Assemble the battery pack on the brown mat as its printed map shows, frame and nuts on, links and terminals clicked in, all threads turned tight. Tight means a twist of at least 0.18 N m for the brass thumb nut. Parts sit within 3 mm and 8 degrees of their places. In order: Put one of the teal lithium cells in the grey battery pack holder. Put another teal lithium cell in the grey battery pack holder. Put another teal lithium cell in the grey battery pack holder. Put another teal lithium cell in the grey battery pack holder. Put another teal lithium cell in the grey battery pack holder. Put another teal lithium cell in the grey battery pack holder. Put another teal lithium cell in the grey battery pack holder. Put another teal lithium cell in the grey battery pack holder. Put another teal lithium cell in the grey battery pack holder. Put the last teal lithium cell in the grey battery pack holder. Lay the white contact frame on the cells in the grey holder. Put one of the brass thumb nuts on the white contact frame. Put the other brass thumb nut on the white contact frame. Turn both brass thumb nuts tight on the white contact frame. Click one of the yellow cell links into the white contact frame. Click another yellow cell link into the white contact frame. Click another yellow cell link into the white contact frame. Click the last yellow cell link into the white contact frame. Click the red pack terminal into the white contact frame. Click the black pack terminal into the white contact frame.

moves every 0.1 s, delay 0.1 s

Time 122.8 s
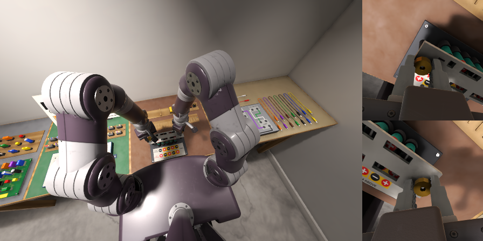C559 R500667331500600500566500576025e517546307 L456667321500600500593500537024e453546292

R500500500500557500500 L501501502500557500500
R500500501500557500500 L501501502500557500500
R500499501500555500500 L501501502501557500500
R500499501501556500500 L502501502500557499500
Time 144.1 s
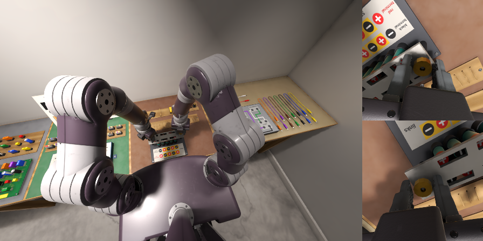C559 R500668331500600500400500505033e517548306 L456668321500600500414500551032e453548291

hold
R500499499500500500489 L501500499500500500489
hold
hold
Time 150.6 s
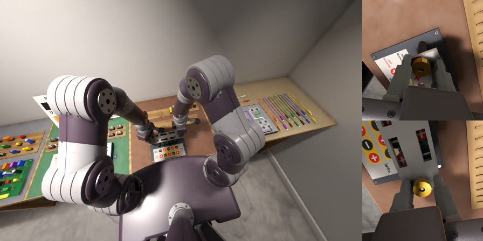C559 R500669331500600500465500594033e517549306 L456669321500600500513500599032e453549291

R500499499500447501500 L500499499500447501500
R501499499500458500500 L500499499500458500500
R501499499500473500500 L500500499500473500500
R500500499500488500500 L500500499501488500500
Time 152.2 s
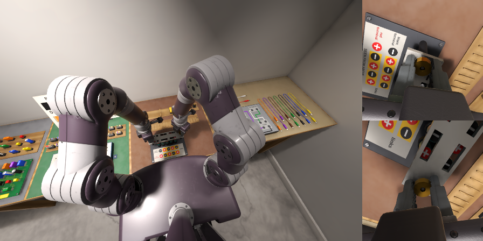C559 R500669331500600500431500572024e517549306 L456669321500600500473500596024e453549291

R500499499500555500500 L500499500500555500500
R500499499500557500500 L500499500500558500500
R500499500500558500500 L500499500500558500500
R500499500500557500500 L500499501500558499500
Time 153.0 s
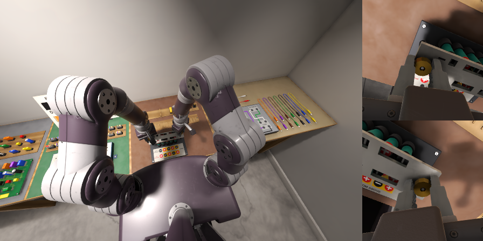C559 R500669331500600500576500565024e517549306 L456669320500600500598500522024e453549292

R500499500501558500500 L501499502501558500500
R500499500501558500500 L501499502500558499500
R500499500500558500500 L501499502500559499500
R500499500500557500500 L502499502501559499500
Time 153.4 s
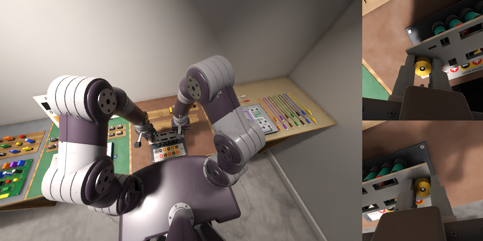C559 R500669331500600500599500488024e517549306 L456669320500600499583500444024e453549292

R500499500500558500500 L502499502501559499500
R500499500500557500500 L502499501501558499500
R501499500500554499500 L502499501500554499500
R501499500500548499500 L503499501500548499500
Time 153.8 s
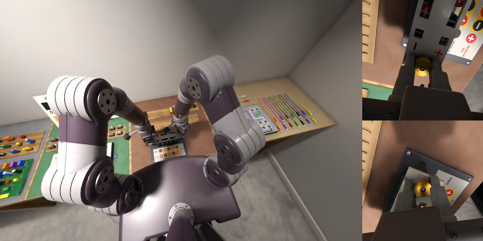C559 R500669331500600500560500420024e518549306 L456669321500600500516500401024e453549292

R501499500500538499500 L503499501500539499500
R501499500500530500500 L503499500500531500500
R501499500500522500500 L503499500500522500500
R501499500500515500500 L503499500500515499500
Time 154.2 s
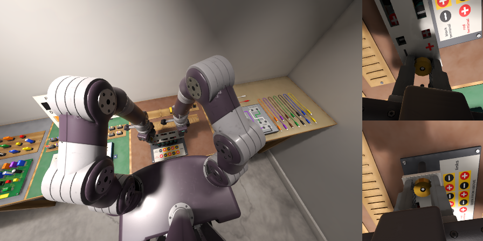C559 R500669331500600500519500402024e518549306 L456669321499600500471500404024e453549292

R501499500500508500500 L503499500500509499500
R501499500500503500500
hold
hold
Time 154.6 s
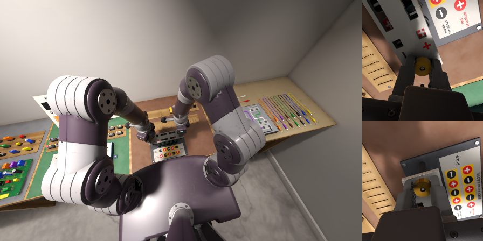C559 R500669331500600500511500401024e518549306 L456669321500600500463500407024e453549292

R501499500500514500500 L503499500500515500500
R501499500500526500500 L503499500500527500500
R501499500500522500500 L503499500500522499500
hold
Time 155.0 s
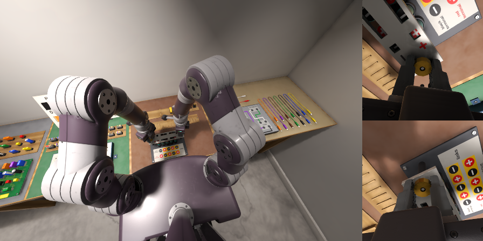C559 R500669331500600500487500401024e518549306 L456669321500600500442500419024e453549292

hold
L502499500500501500500
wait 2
R501499500501510500500 L502499500500510500500
R501499500501518500500 L502499500500518500500
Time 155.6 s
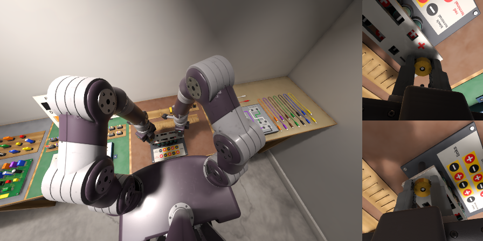C559 R500669331500600500484500401024e517549306 L456669321500600500440500420024e453549292

R501499500500515500500 L502499500500515500500
hold
hold
R501499499500501500510 L501499499500501500510
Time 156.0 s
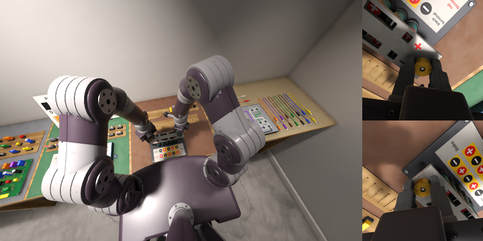C559 R500669331500600500469500405024e517549306 L456669321500600500428500430024e453549292

R500499499500500500509 L501499499500500500509
hold
L500499499
R501497499 L499497499
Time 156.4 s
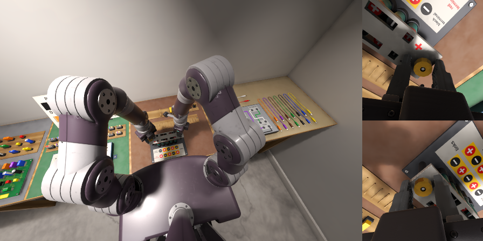C559 R500669331500600500469500405033e517549306 L456669321500600500428500430033e453549291

R500494499500499500500 L499494499500499500500
R499487503500495500500 L498488499500495500500
R497483508500489500500 L495483500500490500500
R494485517500479500500 L490484502500479500500
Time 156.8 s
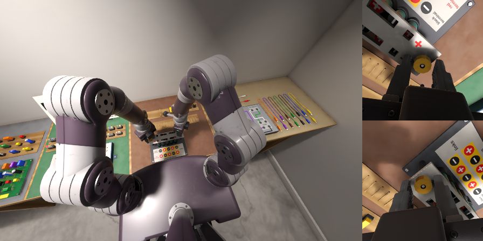C559 R500665332500600500474500404033e519547304 L455666321500600500432500427033e452546288

R492490524500470500500 L485488504500470500500
R490495530500464500500 L481493505500464501500
R489499532500461500500 L480496506500461501500
R489503532500460501500 L480497505500460501500
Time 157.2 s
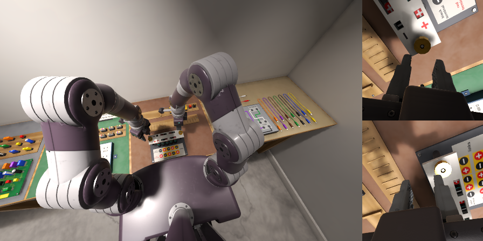C559 R496662342500600499517499401033e517549309 L448661323500600500469500405033e448545287

R489506532500459501500 L480497505500459500500
R489509532501460501500 L480497505500460500500
R489511533501459500500 L480497505500460501500
R489511533501459500500 L480497505500460501500
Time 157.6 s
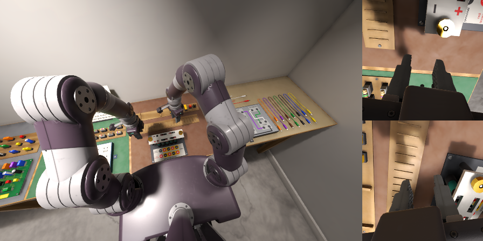C559 R492665356500600499569500427033e514556318 L440661325501600500527500404033e444545287

R489511533501460501500 L481497505500460501500
R489511532501460501500 L480497505500460501500
R489511532500460500500 L480497505500459501500
R489512533500462500500 L480497505500459500500
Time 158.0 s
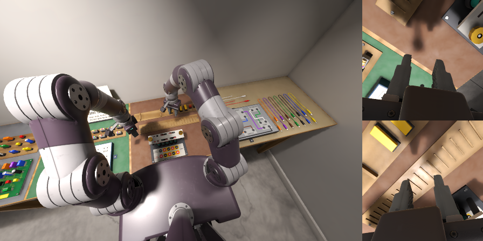C559 R487670370500600499597500477033e510566327 L431660328500600500576500434033e440546288

R489512532501466501500 L480498505500462500500
R490513529501476501500 L477498506500468501500
R491512525501486501500 L476498505500476501500
R494509517501493500500 L480498505500486500500
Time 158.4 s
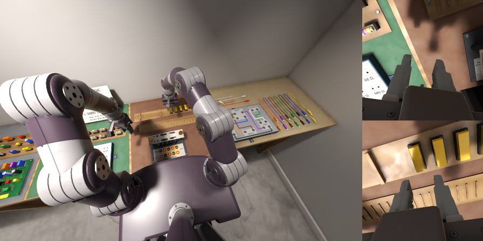C559 R483675383500600499598500519033e508578335 L422659330500600500598500480033e435547289

R497505509 L486498504
L493499501500499501500
L498499499
hold
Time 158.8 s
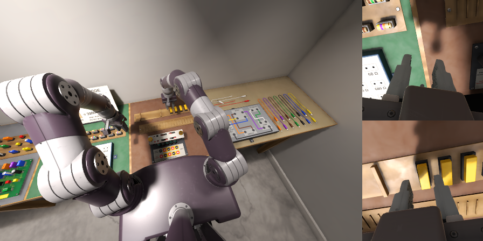C559 R481677386500600500597500523033e508581336 L417659332500600500599500488033e433548290

hold
hold
hold
R501502499500500500494
R502505499
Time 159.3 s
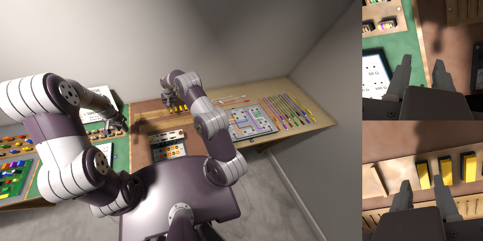C559 R481677386500600500597500522033e507581336 L417659332500600500599500488033e433548290

R503509499
R502511499
R502512498
R501511498
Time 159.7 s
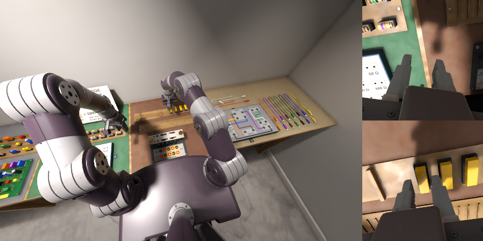C559 R482682386500600500597500523027e507584337 L417659332500600500599500488033e433548290

R501509499
R501505499
R501502499
hold
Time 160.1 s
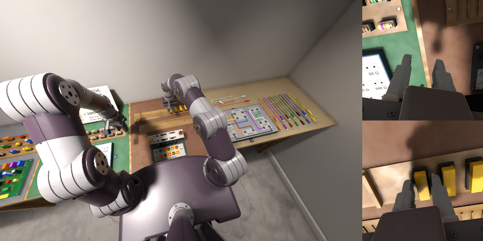C559 R482685386500600500597500523027e507586337 L417659332500600500599500488033e433548290

hold
hold
R501499499500500500473
hold
hold
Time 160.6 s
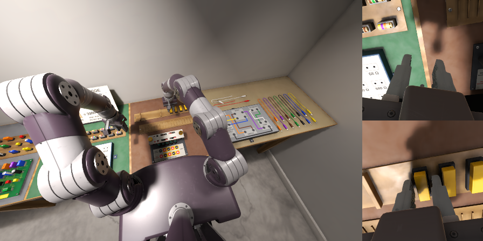C559 R482685386500600500597500523015e507586337 L417659332500600500599500488033e433548290

hold
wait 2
R500496499
R501492498500499500500
R502484491500493500500
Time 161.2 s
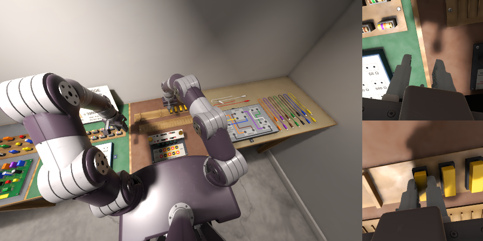C559 R482684386500600500597500523015e507585337 L417659332500600500599500488033e433548290

R503479481500485500500
R504475467500475500500
R505473456499467500500
R506472450499461500500
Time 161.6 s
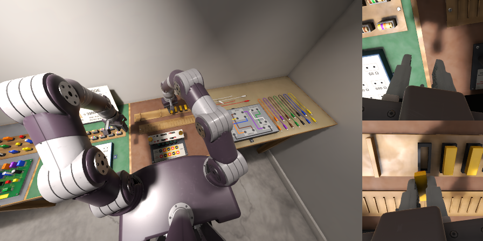C559 R483675374500600501585500553015e508571329 L417659331500600500599500488033e433548290

R506473448499459500500
R506474448499459500500
R506474448499459500500
R506479449499460500500
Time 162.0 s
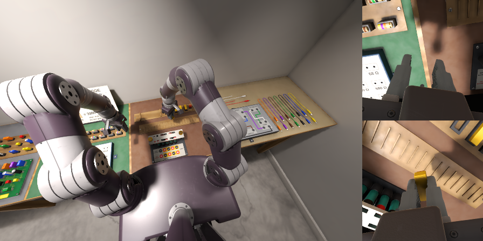C559 R485664354500600501542499591015e512555315 L417659332500600500599500488033e433548291

R506484448499460500500
R507491447499462499500
R507497448499466499500
R505505457499476500500
